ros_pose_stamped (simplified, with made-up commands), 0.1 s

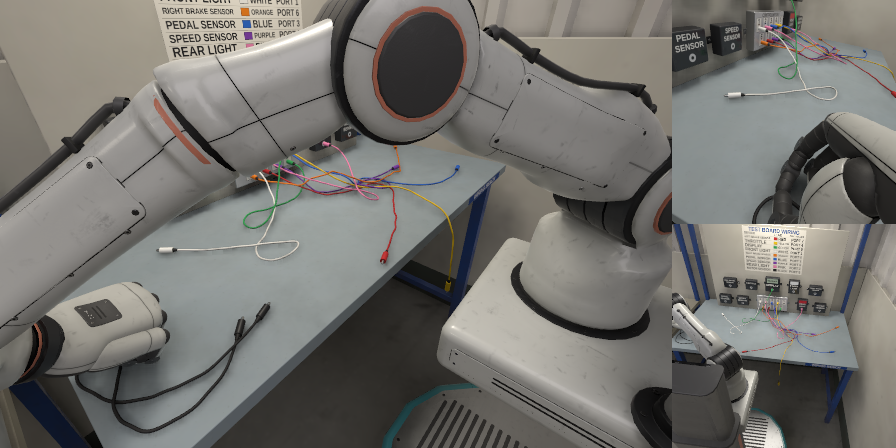R 570 472 1, 44 3 -90, 10 -100 1, 0, tips 26 57 156, 28 74 158, 9 65 88, -15 62 79, -32 60 72. Base. Camera 85 503 422, 57 -64 -52, -76 -65 -2
pose: {position: {x: 0.5701, y: 0.4724, z: 0.0006}, orientation: {x: -0.973, y: -0.050, z: -0.225, w: 0.004}}
gripper: {position: 0.0000}
thumb: {thumb_x: 0.0260, thumb_y: 0.0570, thumb_z: 0.1557}
index: {index_x: 0.0285, index_y: 0.0737, index_z: 0.1582}
middle: {middle_x: 0.0094, middle_y: 0.0646, middle_z: 0.0883}
ring: {ring_x: -0.0148, ring_y: 0.0617, ring_z: 0.0793}
little: {little_x: -0.0315, little_y: 0.0598, little_z: 0.0718}
base: {forward: 0.0000, left: 0.0000, turn_left: 0.000}

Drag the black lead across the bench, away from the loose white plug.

pose: {position: {x: 0.5682, y: 0.4624, z: 0.0015}, orientation: {x: -0.973, y: -0.049, z: -0.224, w: 0.003}}
thumb: {thumb_x: 0.0260, thumb_y: 0.0720, thumb_z: 0.1477}
index: {index_x: 0.0294, index_y: 0.0587, index_z: 0.1482}
middle: {middle_x: 0.0094, middle_y: 0.0648, middle_z: 0.0878}
ring: {ring_x: -0.0143, ring_y: 0.0618, ring_z: 0.0785}
little: {little_x: -0.0313, little_y: 0.0604, little_z: 0.0711}
